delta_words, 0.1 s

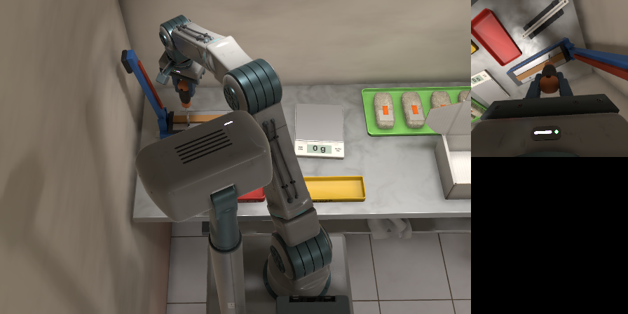R -176 1218 1000, -2 100 4, -92 -4 39, 31. Base. Camera 2315, -3 84 54, 100 3 0

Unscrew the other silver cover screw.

R down 1 away 1 tipaway 1 ccw 31 close 9 B500500500
